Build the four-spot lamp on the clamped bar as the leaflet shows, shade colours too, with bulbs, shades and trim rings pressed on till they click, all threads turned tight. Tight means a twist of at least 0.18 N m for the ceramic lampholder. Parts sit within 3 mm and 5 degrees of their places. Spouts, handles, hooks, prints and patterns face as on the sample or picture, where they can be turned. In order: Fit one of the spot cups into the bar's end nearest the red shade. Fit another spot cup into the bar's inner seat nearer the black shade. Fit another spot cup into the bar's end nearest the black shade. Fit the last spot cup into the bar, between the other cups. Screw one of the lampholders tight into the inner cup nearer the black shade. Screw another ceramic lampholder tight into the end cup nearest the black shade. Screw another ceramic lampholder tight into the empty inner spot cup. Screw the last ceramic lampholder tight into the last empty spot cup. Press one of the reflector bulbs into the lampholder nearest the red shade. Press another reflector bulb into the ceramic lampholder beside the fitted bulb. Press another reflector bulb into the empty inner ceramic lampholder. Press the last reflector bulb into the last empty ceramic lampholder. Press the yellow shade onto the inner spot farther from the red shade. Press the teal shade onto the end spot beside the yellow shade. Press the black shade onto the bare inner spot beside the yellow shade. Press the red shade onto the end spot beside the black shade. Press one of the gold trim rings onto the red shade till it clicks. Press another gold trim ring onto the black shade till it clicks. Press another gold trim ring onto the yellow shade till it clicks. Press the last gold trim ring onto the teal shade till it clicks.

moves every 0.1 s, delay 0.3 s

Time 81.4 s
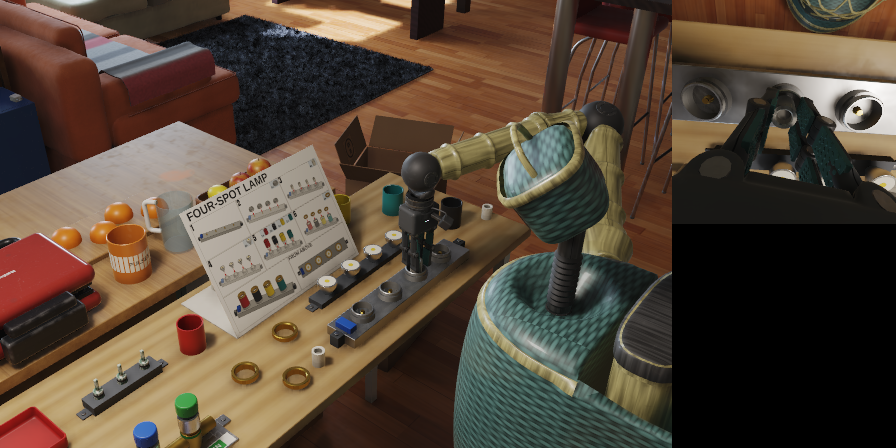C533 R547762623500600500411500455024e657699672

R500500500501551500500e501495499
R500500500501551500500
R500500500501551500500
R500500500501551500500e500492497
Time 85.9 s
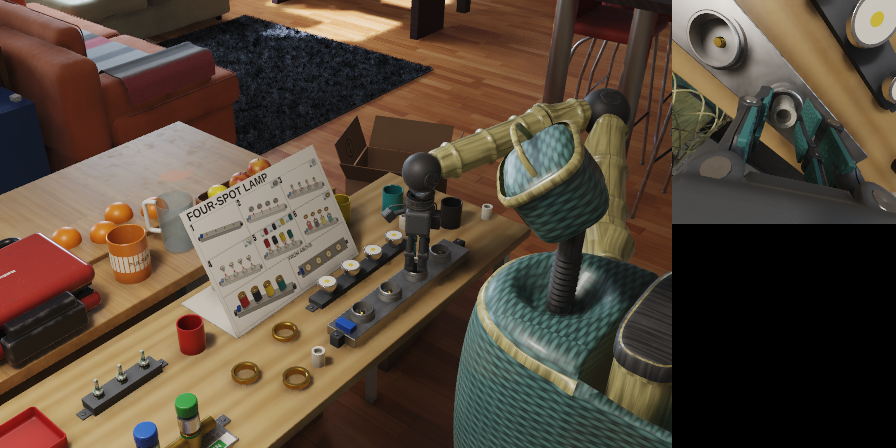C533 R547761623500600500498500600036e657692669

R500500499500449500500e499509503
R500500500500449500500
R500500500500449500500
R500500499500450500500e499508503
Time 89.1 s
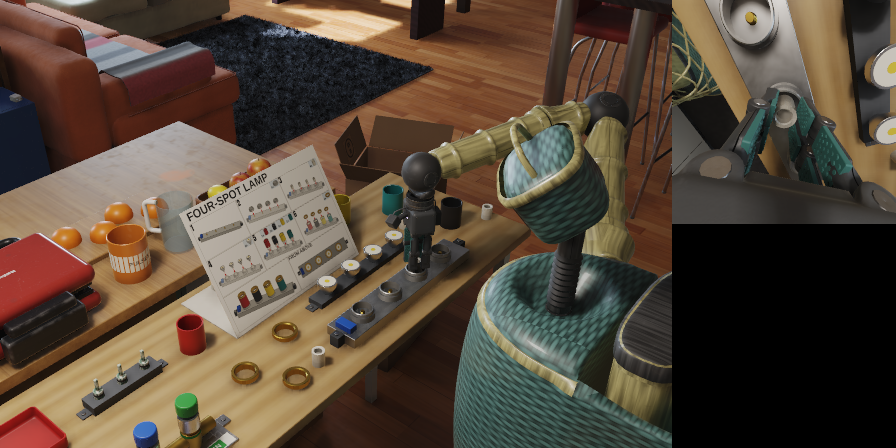C533 R547762623500600500496500600024e657692669

R500501500501551500500e499490496
R500501500501551500500
R500501500501551500500e498489495
R500501500501552499500
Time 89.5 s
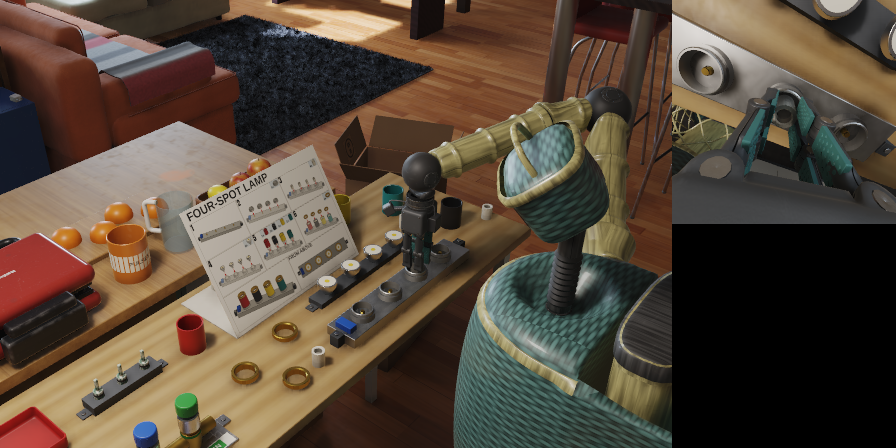C533 R547762623500600500567500574024e658688668

R500501500500553499500e498488495
R500501500500553499500
R500501500500553499500e498487495
R500501500500553499500
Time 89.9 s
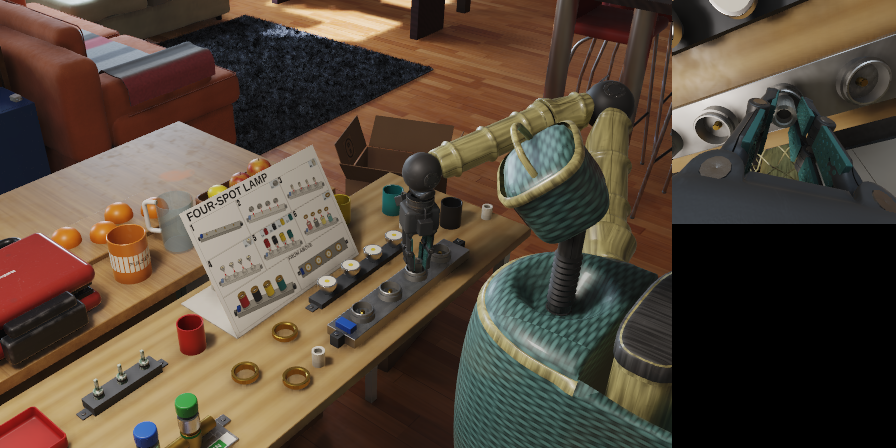C533 R547762623500600500600500506024e658683665

R500501500500550500500e498488494
R500501500500531499500
R500501500500511499500
hold
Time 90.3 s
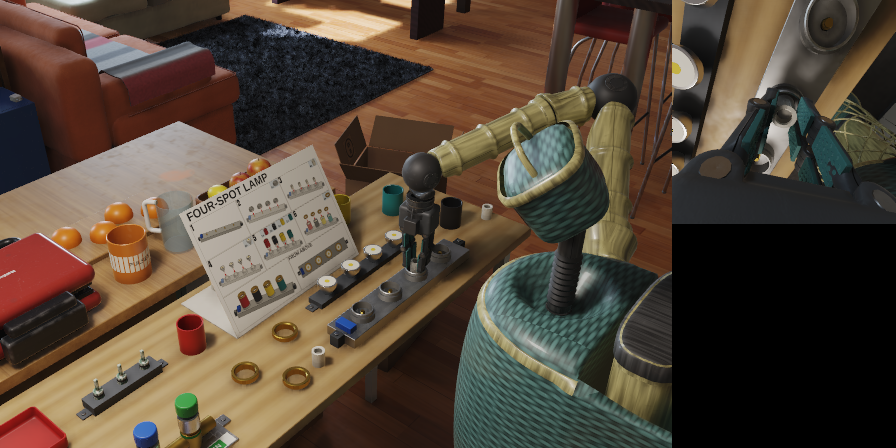C533 R547762623499600500574500433024e657677663

hold
R500501500500500500513
hold
hold
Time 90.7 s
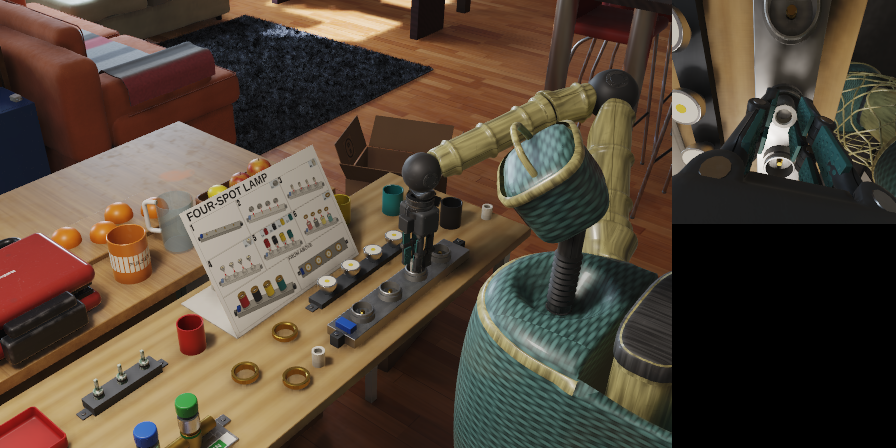C533 R547762623500600500560500420024e657676662

hold
R499499499500496499500
R499499499500478500500e499506503
R500500500500458500500
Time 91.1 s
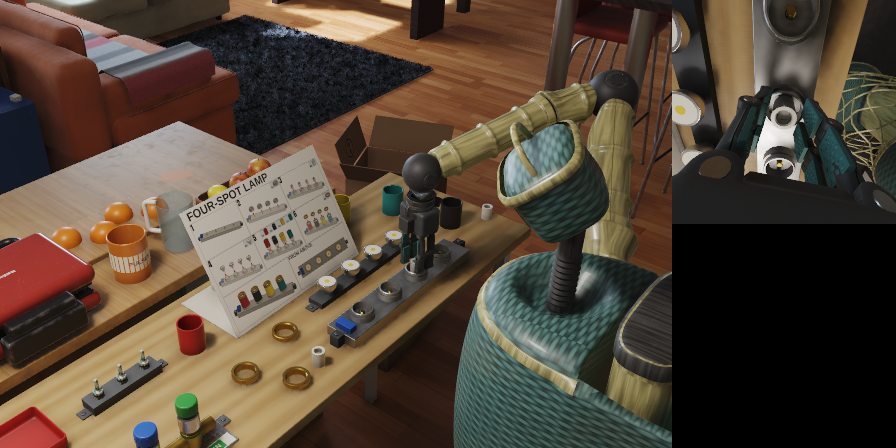C533 R547762623500600500560500420037e657677663

R501500500500449500500e501515507
R500499500500448500500
R499500500500448500500e500513506
R499500499500448500500
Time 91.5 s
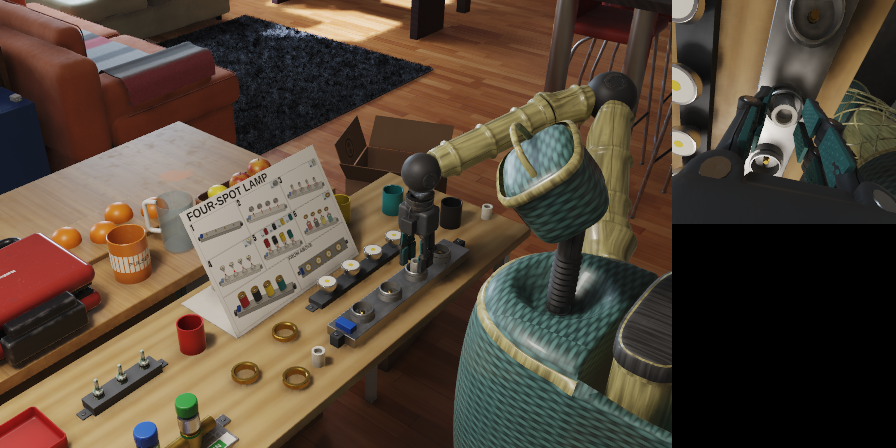C533 R547762623500600500588500452037e657680664

R500500499500448500500e499511504
R500500499500448499500e499513506
R500500500500448500500
R500500500500448500500
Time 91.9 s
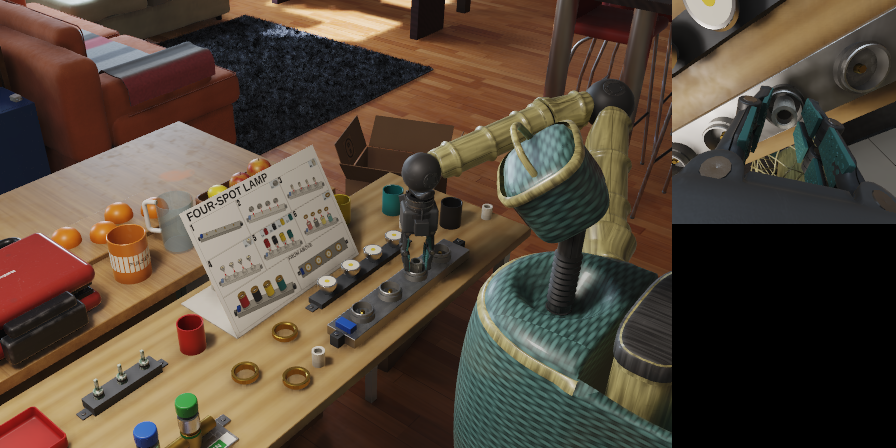C533 R547762623500600500596500528037e657685667

R500500500500448500500e500509504
R499500499500448500500
R499501500500448500500e499510504
R500500499500448500500
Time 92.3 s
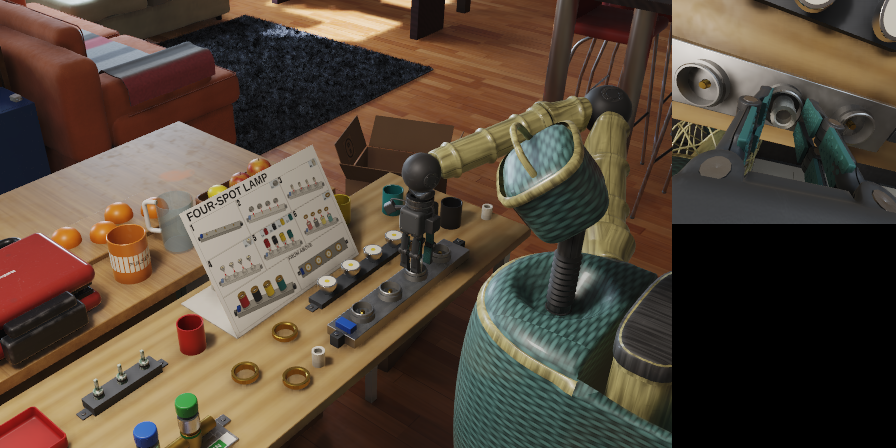C533 R547762623500600500548500588037e657690669

R501500499500448499500e499509503
R500499500500447499500
R499500500500447500500
R500500499500448500500e500510504
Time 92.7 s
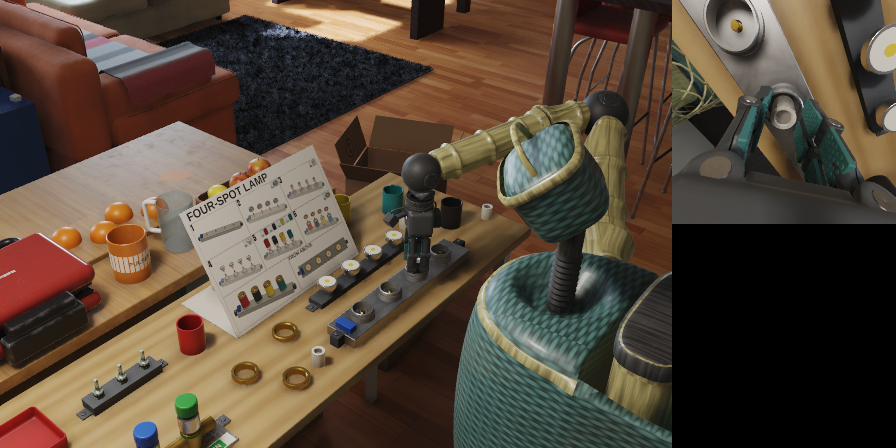C533 R547762623500600500473500596037e657693670

R500500499500448500500
R499500500500448500500
R500500500500448500500e500507502
R500500499500448500500
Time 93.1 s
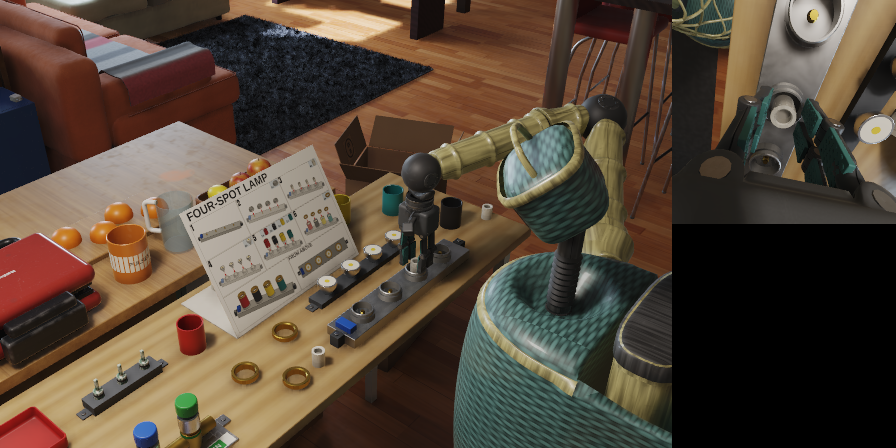C533 R547762622500600500412500548037e657697671

R500500500500448500500
R500500500500448499500e499508503
R500500499500448499500
R499500499499448500500
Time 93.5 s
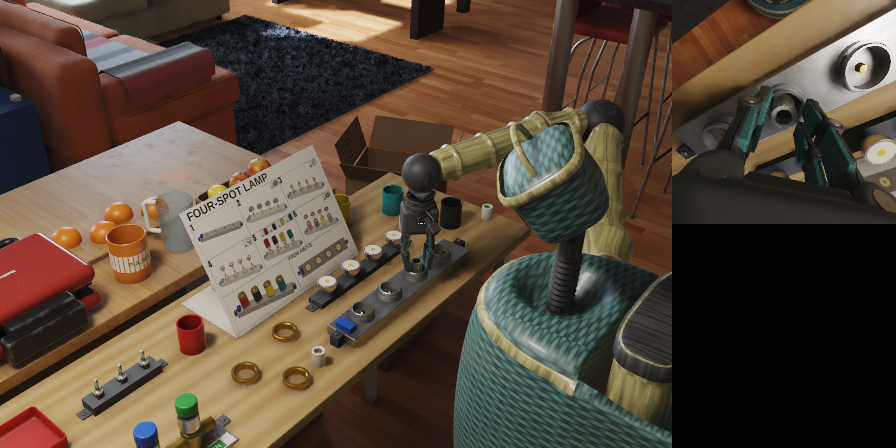C533 R547762623500600500404500472037e657699672

R500499499499448500500e500507502
R500499500500448500500
R500500500500448500500
R500500499500452500463e500507502
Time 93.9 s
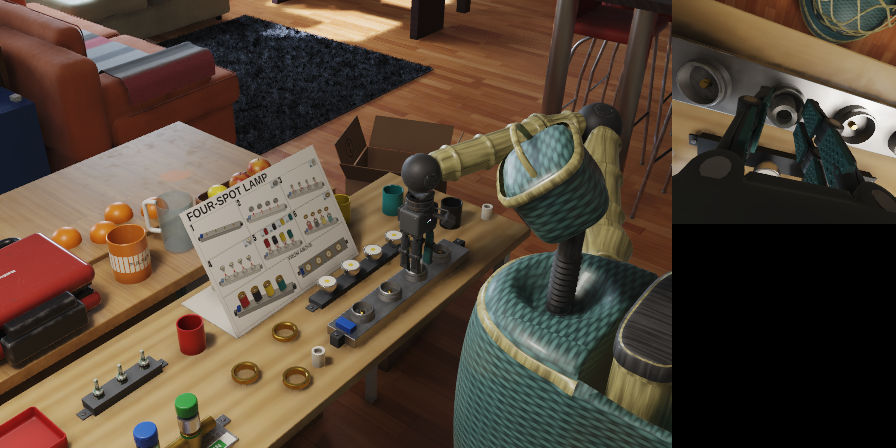C533 R547762623500600500452500413037e656702673

R500501499500469500500
hold
R499501500
hold
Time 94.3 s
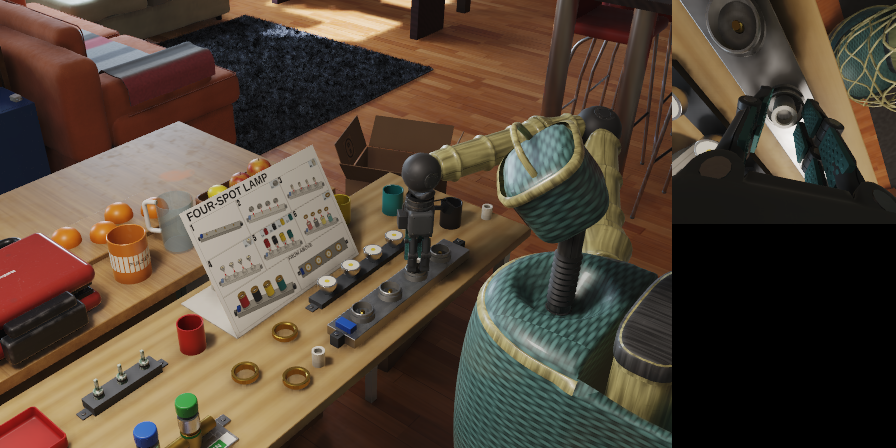C533 R547762623500600500522500402032e656705674

hold
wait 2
R499501500500522500500
R499501500500543500500
R499501500500551500500e501496499
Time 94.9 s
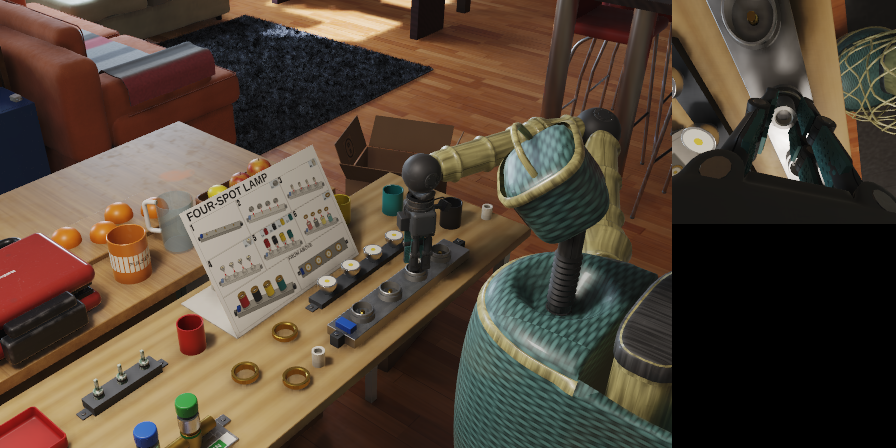C533 R547762623500600500526500403024e656705674

R499501500500552500500
R499501500500553500500
R499501500500553500500e500494498
R499501500501553500500
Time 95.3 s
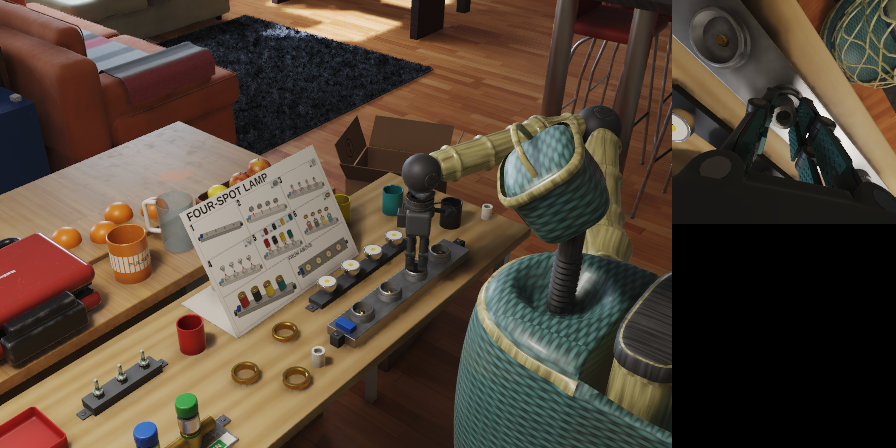C533 R547762623500600500467500405024e656703673

R499501500501552500500e499495499
R500501500501552500500
R500501500500553500500
R500501500500553500500e500493497
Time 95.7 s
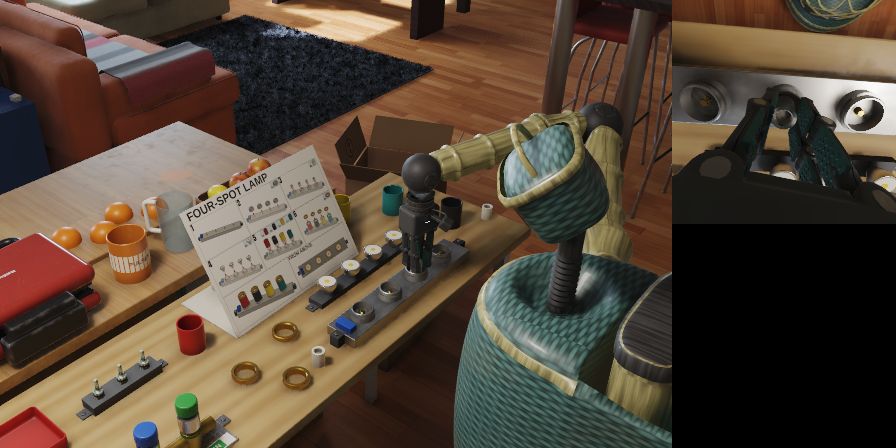C533 R547762622500600500410500456024e657700672

R500501500501552500500
R500501500501552500500e500494498
R500501500501552500500
R500501500501551500500
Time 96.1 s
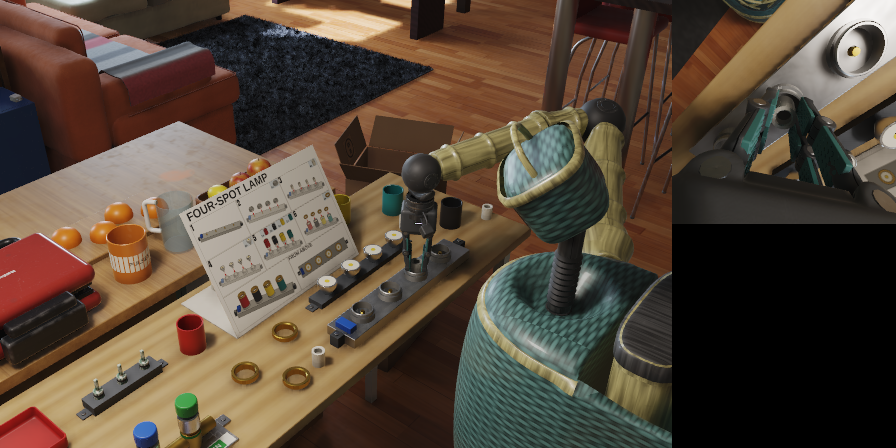C533 R547762623500600500405500532024e657697671

R500501500501551500500e500493498
R500500500501551500500
R500500500501552500500
R500500500501552500500e499492497
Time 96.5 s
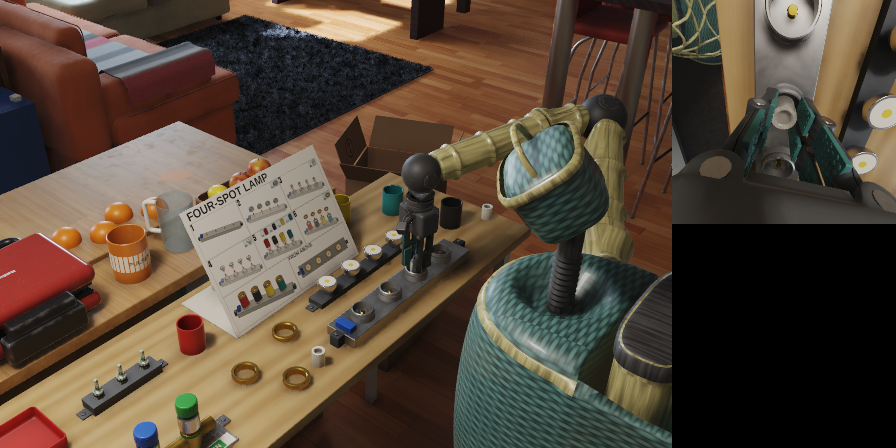C533 R547762623500600500455500589024e657694670

R500500500501551500500
R500500500501552500500e499491497
R500500500501552499500
R500500499500551499500e499490496
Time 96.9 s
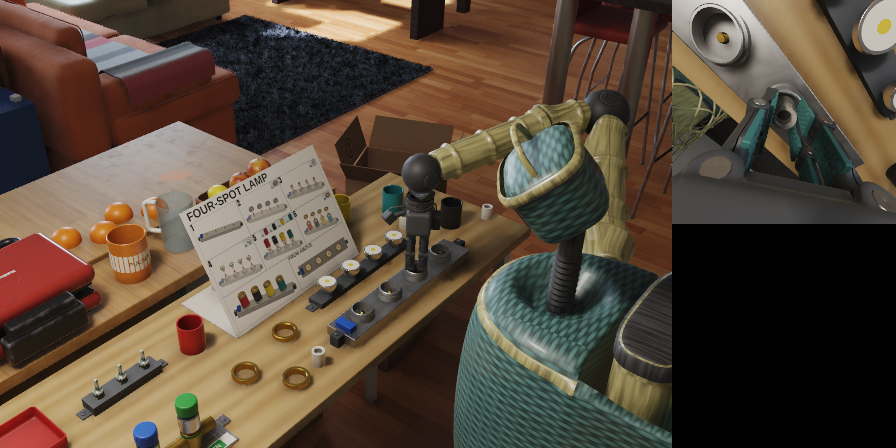C533 R547763623500600500530500595024e658690669

R500500499500551499500
R500500499500552499500e498489496
R500500499500550499500
R500500499500540499500e498492497
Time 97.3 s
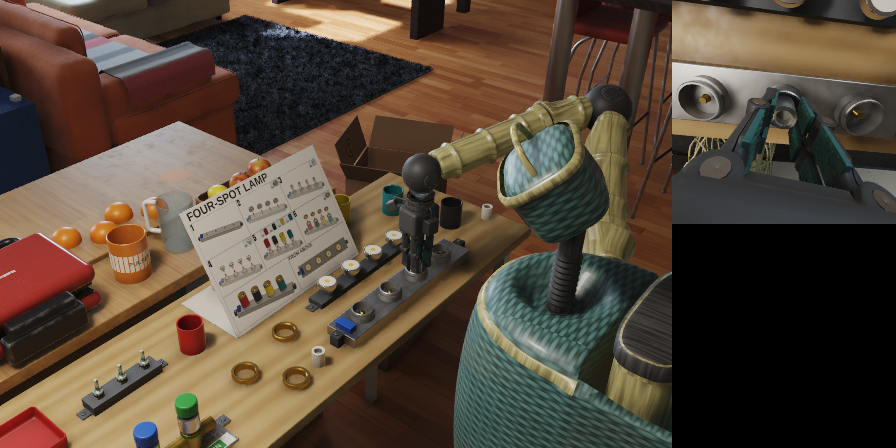C533 R547763623500600500588500547024e658686667

R500500499500528499500
R500500500500516500500
hold
hold
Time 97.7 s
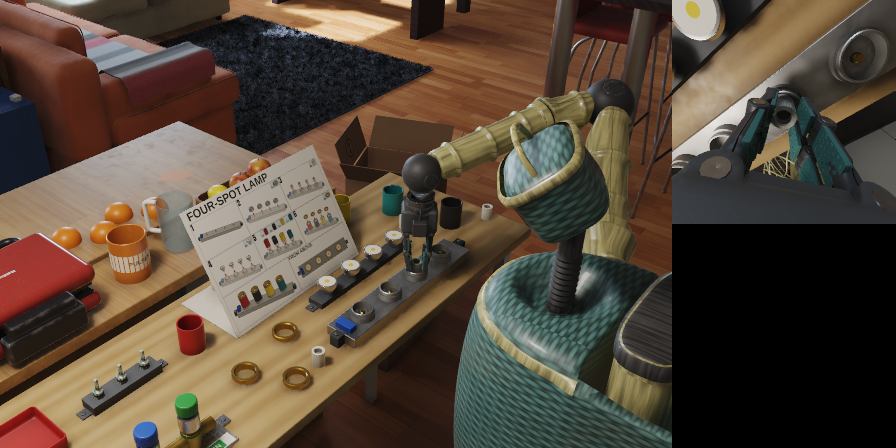C533 R547763623500600500599500485025e657683666

R500500500500502500517
hold
hold
hold
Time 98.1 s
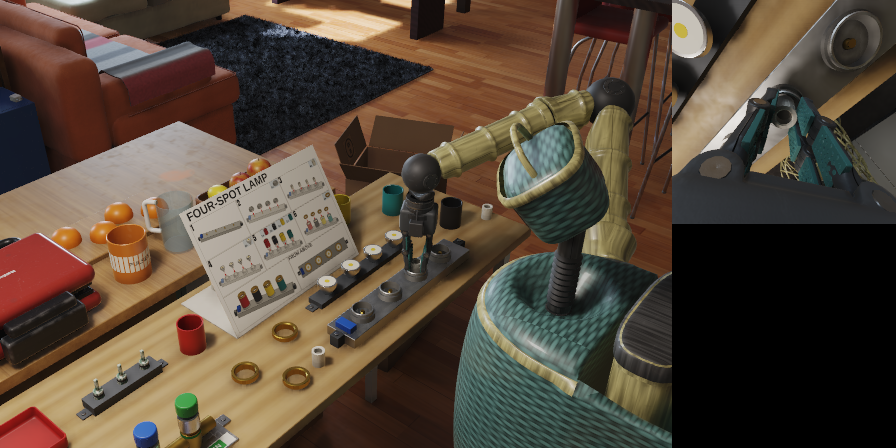C533 R547763623500600500597500478024e657683665

R499498499
R500489500
R502480503500498500505
R509477512500493500500
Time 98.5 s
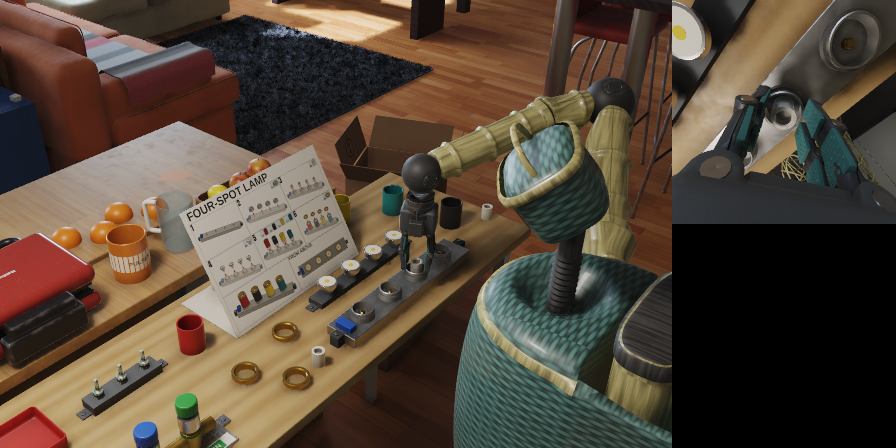C533 R547763623500600500597500476041e657682665

R516481522500487500500e528518499
R523488531500484500500e535530501
R527495537501483499500e537534500
R528498538501482499500e536538499
